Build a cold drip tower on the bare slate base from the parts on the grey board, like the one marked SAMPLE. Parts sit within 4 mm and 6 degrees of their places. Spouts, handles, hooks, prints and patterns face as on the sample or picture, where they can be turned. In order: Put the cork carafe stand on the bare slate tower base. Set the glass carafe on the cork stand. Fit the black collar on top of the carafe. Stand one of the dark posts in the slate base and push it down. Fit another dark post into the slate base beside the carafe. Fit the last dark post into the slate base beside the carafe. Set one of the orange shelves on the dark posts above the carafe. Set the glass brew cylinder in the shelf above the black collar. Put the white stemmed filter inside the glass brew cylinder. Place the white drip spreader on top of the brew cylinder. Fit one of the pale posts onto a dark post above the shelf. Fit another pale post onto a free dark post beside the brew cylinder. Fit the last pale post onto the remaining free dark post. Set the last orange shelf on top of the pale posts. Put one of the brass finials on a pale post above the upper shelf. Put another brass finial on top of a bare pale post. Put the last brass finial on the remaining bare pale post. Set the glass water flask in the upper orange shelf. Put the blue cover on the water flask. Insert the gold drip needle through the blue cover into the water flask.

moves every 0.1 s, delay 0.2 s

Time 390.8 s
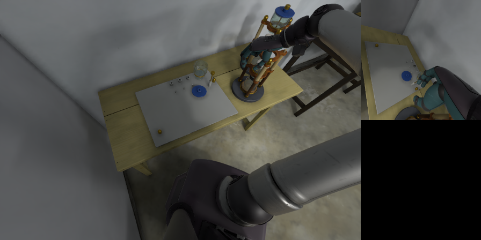C563 R568615369496600502411496545030t515524624i523569625m506569625r490540566l479539559e587542275

R441527473500484500500
R441527473500484500500
R441527473500485500500
R442527473500485500500
R442527473500485500500e492503517
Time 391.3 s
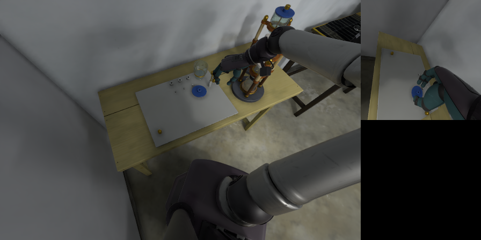C563 R542627358496600501403496523030t515524624i523569625m506569625r490540566l479539559e584540275

R442527473500485501500e492505521
R442528473500485501500
R442529473500485501500
R443529473500485500500
R443530473500485500500
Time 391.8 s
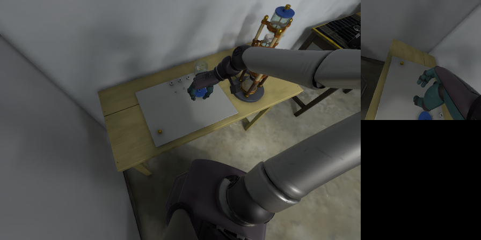C563 R517639347496600500400496501030t515524624i523569625m506569625r490540566l479539559e580542282

R443531474501485500500
R444532474501485500500
R445534475501486500500
R447535475500486500500
R452537478500487501500
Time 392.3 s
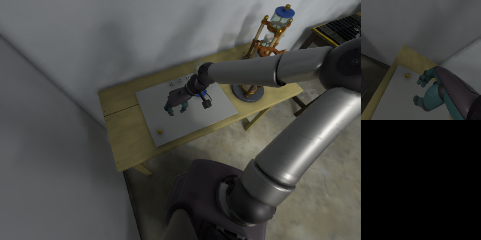C563 R492653336497600499403496478030t515524624i523569625m506569625r490540566l479539559e574548298

R458537481500489501500
R470534485501492501500
R480529489501495500500
R489521493501497500500
R495516497
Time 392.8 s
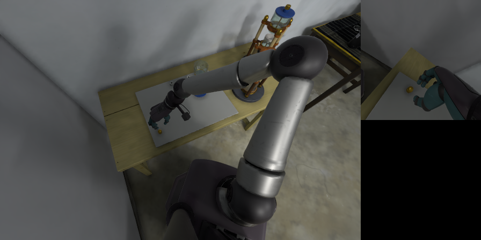C563 R474669328496600498408496462030t515524624i523569625m506569625r490540566l479539559e562559315

R498509498
hold
hold
hold
R501503498499500500500
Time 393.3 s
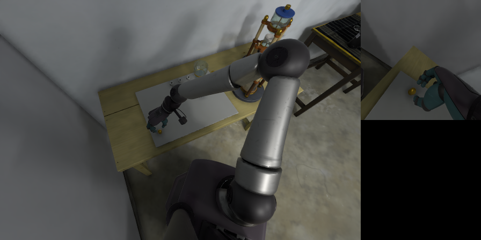C563 R472674327497600499408496460030t515524624i523569625m506569625r490540566l479539559e558564319

R501507496499499501500
R501513496
R501516497t500505500i500495500m500496500
R501517498
R501514499500500500500t500505500i500495500m500496500
R501508499t500504500i500495500m500496500
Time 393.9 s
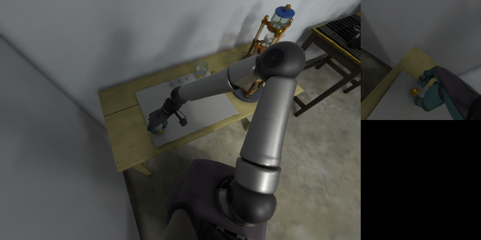C563 R472678326496600498409495459028t515525624i523568625m506568625r490540566l479539559e558567321

R501503499t500504500i500495500m500496500
Rt500504500i500495500m500496500
Rt500499500i500500499m500496500
Rt501502499i500498499m501500500
Rt502514496i499493498m500496498r500500499l500500499
